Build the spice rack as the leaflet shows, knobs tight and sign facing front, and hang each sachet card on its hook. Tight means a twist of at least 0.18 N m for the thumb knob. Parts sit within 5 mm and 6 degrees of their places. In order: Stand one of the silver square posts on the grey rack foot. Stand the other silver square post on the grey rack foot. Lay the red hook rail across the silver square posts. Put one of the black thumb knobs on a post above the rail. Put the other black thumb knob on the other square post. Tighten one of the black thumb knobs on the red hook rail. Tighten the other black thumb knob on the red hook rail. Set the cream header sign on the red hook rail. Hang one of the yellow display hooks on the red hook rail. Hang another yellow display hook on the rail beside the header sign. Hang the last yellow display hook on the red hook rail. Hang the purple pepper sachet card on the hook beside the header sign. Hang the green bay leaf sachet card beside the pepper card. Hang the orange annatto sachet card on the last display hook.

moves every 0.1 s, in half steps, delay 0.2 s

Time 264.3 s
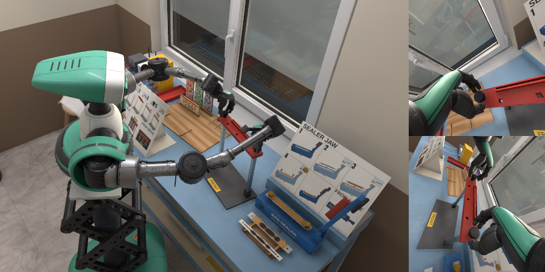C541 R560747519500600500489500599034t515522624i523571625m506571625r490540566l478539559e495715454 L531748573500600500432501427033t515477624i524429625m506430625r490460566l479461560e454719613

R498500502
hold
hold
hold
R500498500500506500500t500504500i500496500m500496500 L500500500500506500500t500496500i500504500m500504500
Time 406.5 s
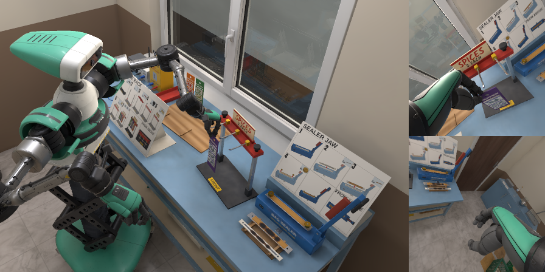C541 R454713405500600499598500479038t515521624i523573626m506573625r490540566l479539559e358709411 L516748534507600496415504447000t515459625i523448626m506446625r490457556l478459551e466699604

hold
L504498504500502498500e498490502
L510498508e496490508
L517498513500500496500e497498512
L519500515
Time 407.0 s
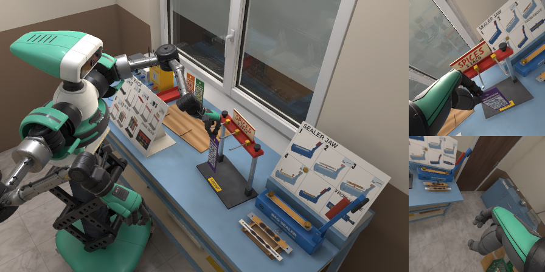C541 R454713404500600499598500479038t515521624i523573626m506573625r490540566l479539559e358709411 L517748534508600496415505448000t515459625i523448626m506446625r490457556l478459551e465698605

L519500513498500498500
L519502511
L519504511
L519506511
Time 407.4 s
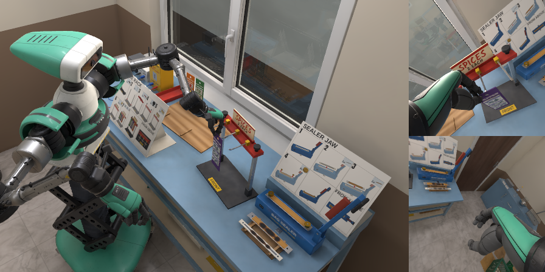C541 R454713405500600499598500479038t515521624i523573626m506573625r490540566l479539559e358709411 L520748537509599495415505448000t515459625i523448626m506446625r490457556l478459551e465699607

L521506513
L523504515
L527502515
L527500515
